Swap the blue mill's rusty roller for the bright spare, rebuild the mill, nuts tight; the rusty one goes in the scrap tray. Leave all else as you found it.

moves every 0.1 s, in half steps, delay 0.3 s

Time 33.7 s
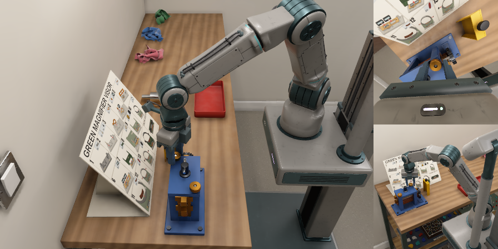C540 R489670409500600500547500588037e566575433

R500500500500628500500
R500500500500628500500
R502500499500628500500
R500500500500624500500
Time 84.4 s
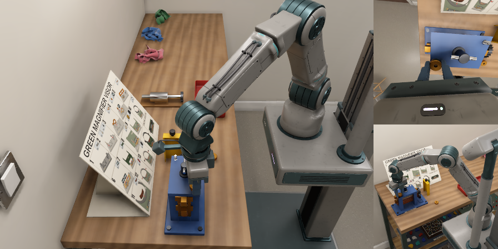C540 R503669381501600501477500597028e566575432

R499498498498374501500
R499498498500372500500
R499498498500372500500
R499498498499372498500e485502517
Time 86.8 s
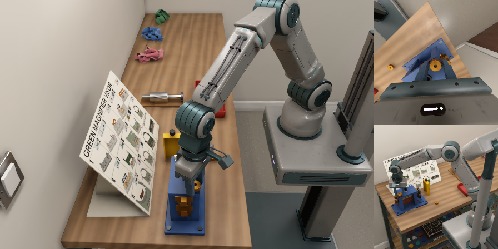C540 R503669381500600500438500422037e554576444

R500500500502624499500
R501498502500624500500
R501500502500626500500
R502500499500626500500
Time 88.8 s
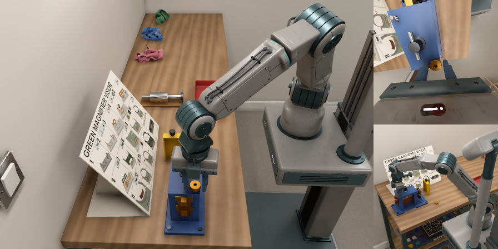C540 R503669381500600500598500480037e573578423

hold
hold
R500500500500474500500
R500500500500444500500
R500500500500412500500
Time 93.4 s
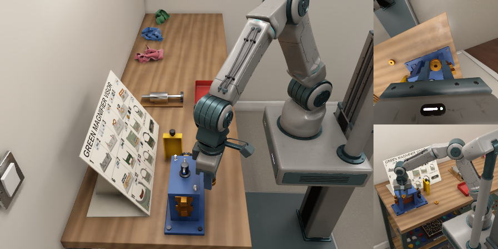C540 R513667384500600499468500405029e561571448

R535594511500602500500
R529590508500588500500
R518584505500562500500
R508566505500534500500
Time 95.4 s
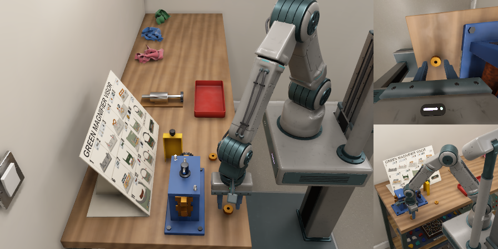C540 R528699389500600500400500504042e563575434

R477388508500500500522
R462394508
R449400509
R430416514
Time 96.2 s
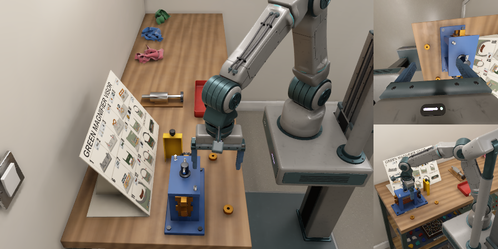C540 R515658391500600500400500503104e573565449

R452552510500500500500e463524479
R487564501
R502564499
R500556500
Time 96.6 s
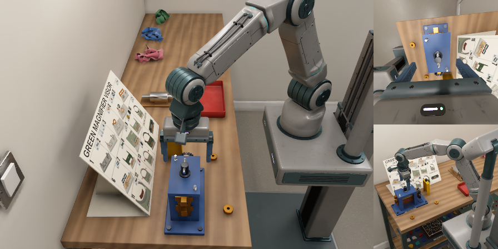C540 R496658395500600500400500504104e563570447

R500546500
R502530499
hold
hold
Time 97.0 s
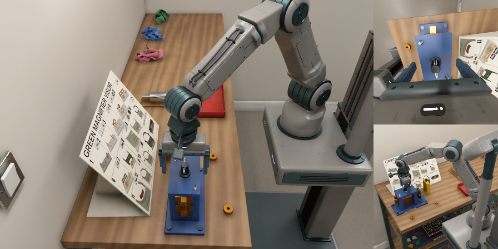C540 R496669395500600500400500503104e559573444

hold
R500500500500500500460
R500500500500500500460
R500500500500500500460
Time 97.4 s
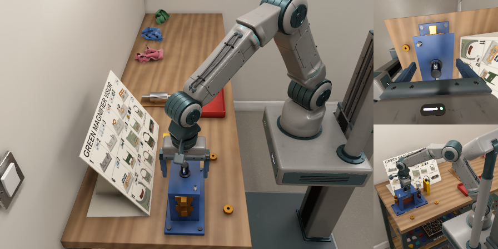C540 R496673395500600500400500503104e558574444

R500500500500500500490
R500500500500500500490
R500500500500500500490
hold
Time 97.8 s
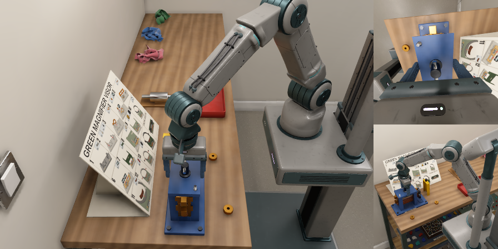C540 R496673395500600500400500504086e558574444

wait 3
R500482500
R500462500
R500438500
R504430507
R515436538
R529460574
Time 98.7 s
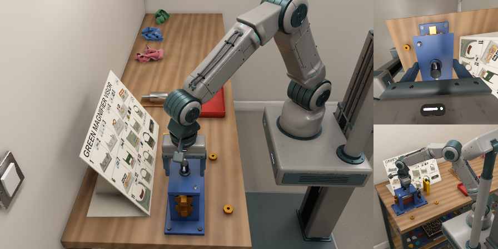C540 R496671395501600500400501503086e559573444

R538486604
R541506609
R540520607
R542526606
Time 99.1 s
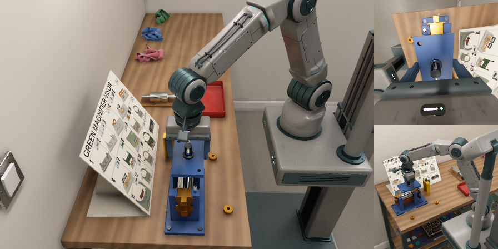C540 R500660404500600500400500503086e565568450

R540530607
R539534606
R539538601
R540542600
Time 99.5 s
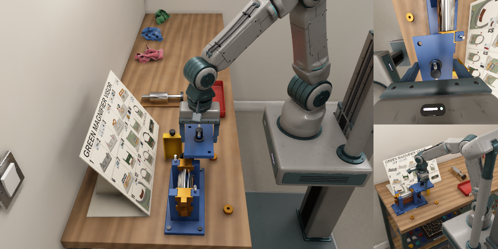C540 R508666426500600500400500503086e575563460

R539546598
R538550597
R536556593
R534562590
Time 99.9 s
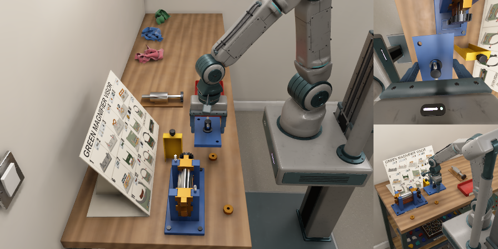C540 R515675446500600499400500503086e580560466

R531570582
R528576573
R520574554
R513566532
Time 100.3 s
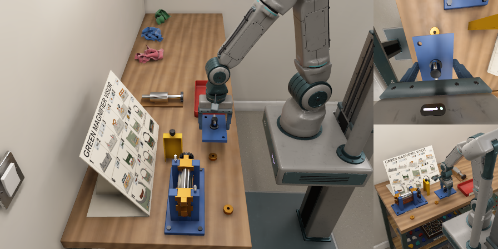C540 R522689464500600499400500503086e579561469

R506546513
R502526503
R500506500
hold
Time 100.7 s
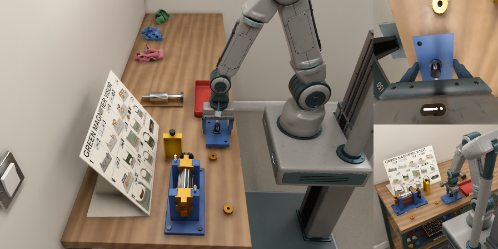C540 R526704474500600500400500504086e566565472

hold
R502504499500500500518
hold
hold
hold
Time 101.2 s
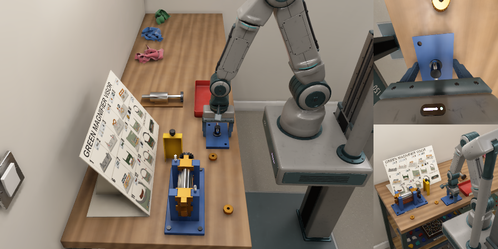C540 R526706474500600500400500504086e561567472

R500490500
R500472500
R500444500
R501420502
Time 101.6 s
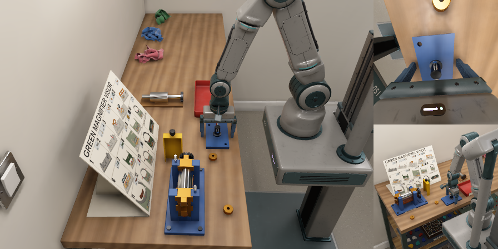C540 R526707474500600500400500503104e561567472

R496408491500500500460
R486410471500500500460
R473420446500500500460
R463432428500500500465
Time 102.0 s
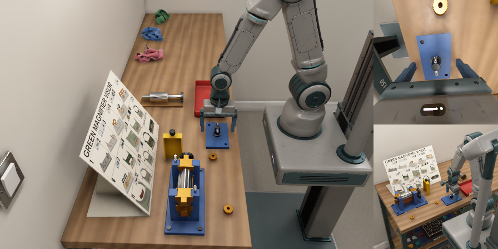C540 R526697474500600500400500503104e571563472

R457444418
R455452412
R453458409
R454462406
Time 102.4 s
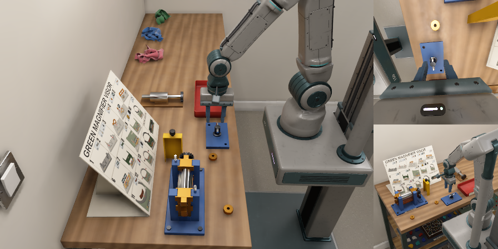C540 R522681465500600500400500503030e584559471

R453468404
R453474404e460514464
R450480404
R452486403
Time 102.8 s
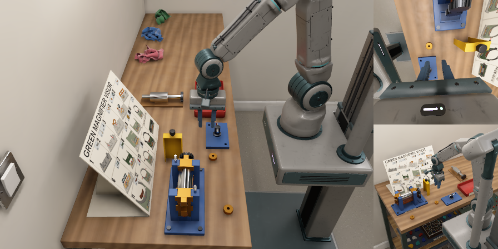C540 R512672447500600500400500503030e580560467

R454496410
R461508425
R473518446
R485522469
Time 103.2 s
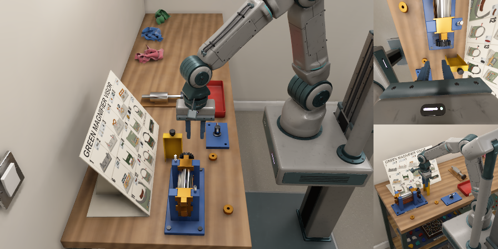C540 R504668430500600500400500503030e571564460

R495518489
hold
R500502500
hold
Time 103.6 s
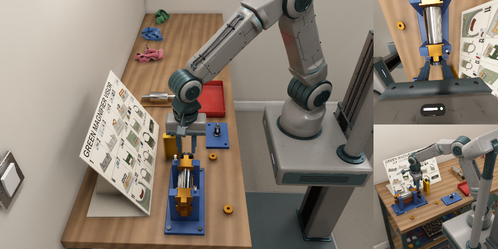C540 R497670416500600500400500503030e564568454

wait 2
R499500506
R499504510
R500518507
R501528502
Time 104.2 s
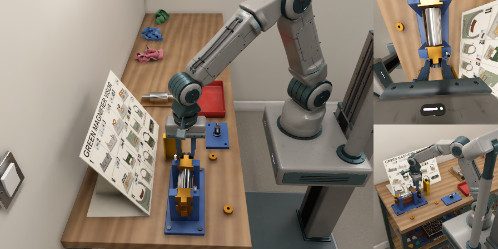C540 R497672416500600500400500503030e563568454

R500528496
R500518493
R500508493
hold
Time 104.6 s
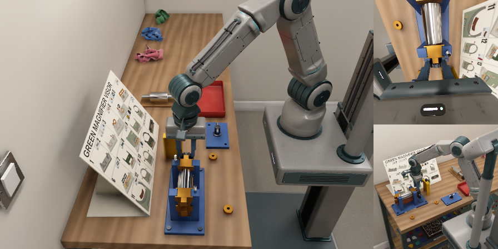C540 R497675417500600500400500503030e562569453

R500500500
R501500502499500498470
hold
hold
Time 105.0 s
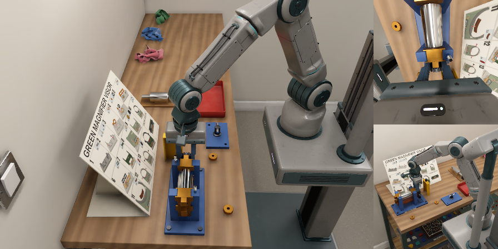C540 R497677415500600500400500503030e561570452

hold
hold
hold
R500482500
R500462500
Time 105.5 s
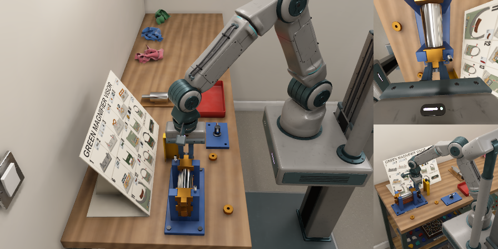C540 R497677416500600499400500503016e561570453

R500438500
R501424502
R498424501
R504434502
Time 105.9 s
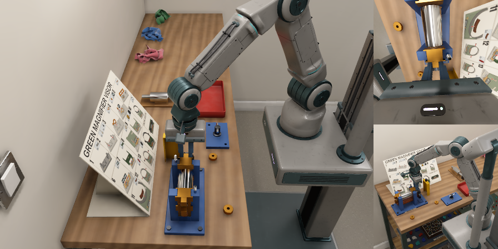C540 R497675416501600500400501503016e562569453

R529466515
R556498528
R577532538
R580552539
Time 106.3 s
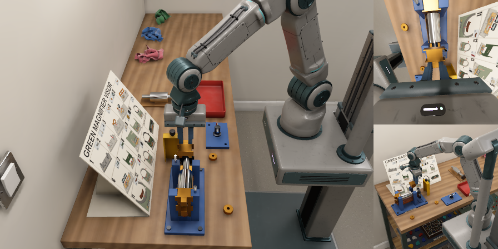C540 R497660416500600500400500503016e567566456

R576570537
R569578534
R560586530
R552590526
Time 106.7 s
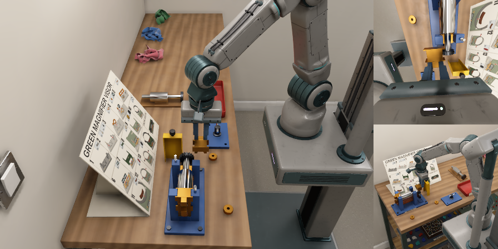C540 R510665422500600500400500503016e576562461

R542596521
R532598517
R519588511
R510570505
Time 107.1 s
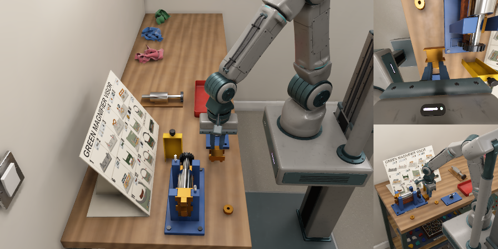C540 R521679428500600500400500503016e577562461

R503546501
R502528499
hold
R501502502
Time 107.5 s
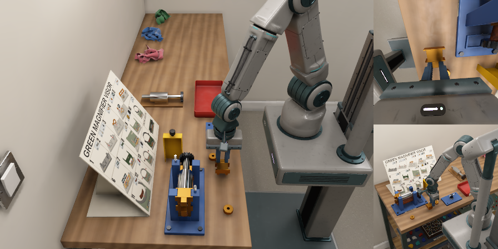C540 R527698431501600500400501503016e567566456

hold
hold
R500502500501500502515
hold
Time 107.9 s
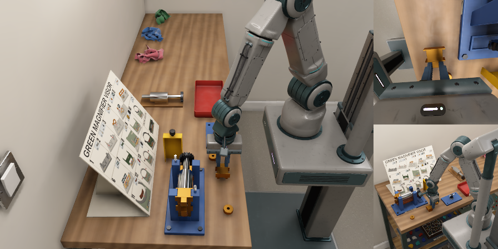C540 R527703431501600499400501503016e564568454

hold
hold
R501488502
R500468500
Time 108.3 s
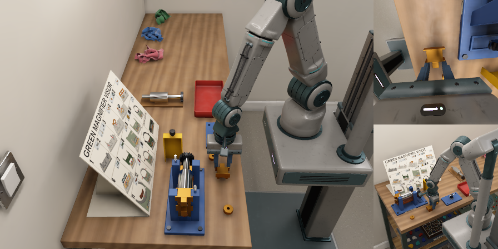C540 R527703431500600500400500503031e564568454

R496440493
R489414479
R478404462
R469406444
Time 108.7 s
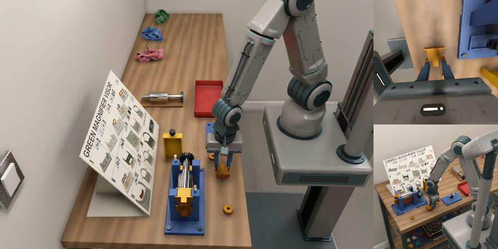C540 R527701431500600500400500503031e566567455

R462416429
R455426419e498506478
R453434416
R451442413
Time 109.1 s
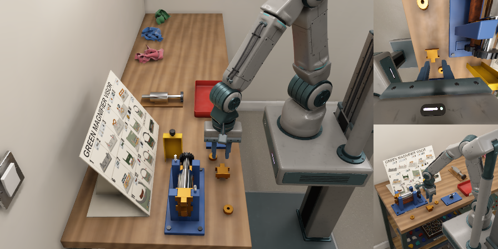C540 R524686426500600500400500503031e576562459

R451448408
R448454405
R446464401
R443476401
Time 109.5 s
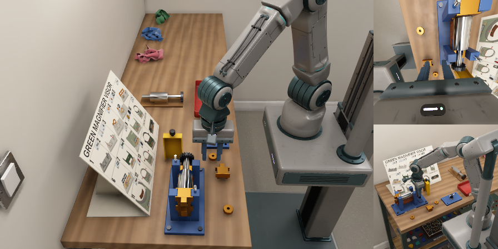C540 R514670407500600500400500503031e573564454

R446498404
R450522411
R463542431
R476554459
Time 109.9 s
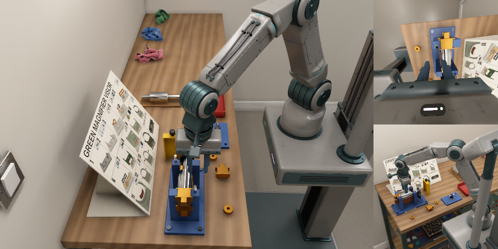C540 R503662388500600500400500503031e564571444

R489554483
R498546497
R501534502
R500522507
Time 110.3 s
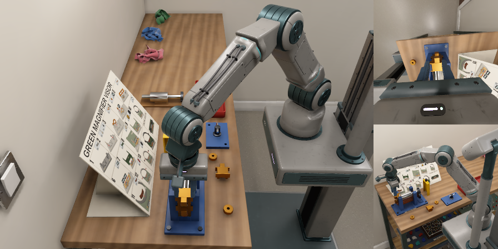C540 R496669374500600500400500503031e554581433

R499512510
hold
R501500502
hold
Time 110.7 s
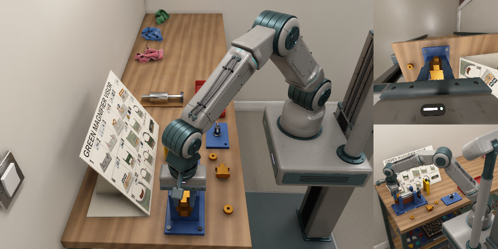C540 R495676374500600500400500503031e552583432

R500500500500500500470
hold
hold
hold
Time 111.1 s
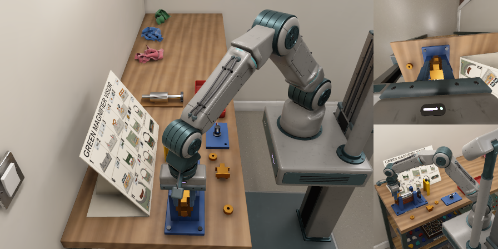C540 R495677374500600500400500503031e552583432

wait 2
R500482500
R501460502
R501432502
R501416502502500499500
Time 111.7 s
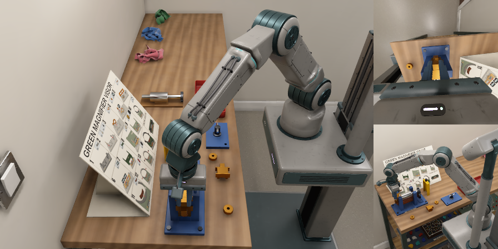C540 R495677374500600500400500503016e552583432

R500414500
R506428506
R535462532e541462526
R568496561
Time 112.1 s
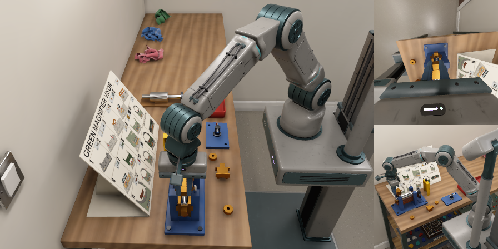C540 R495664375500600500400500503016e554580435

R583530573
R579550571
R569568563
R564576559
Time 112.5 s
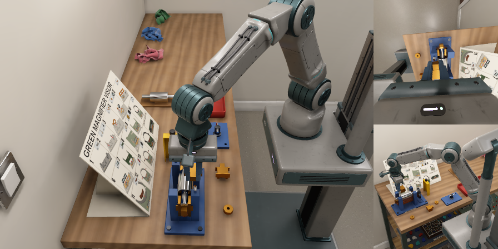C540 R504658382500600500400500503016e562573440

R558586553
R551594546
R540600536
R532602527
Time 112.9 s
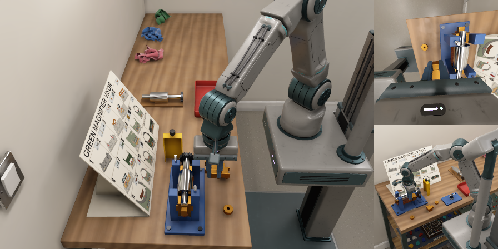C540 R516670393500600500400500503016e570567447

R519594519
R511580510
R505554504500500500500
R501532502
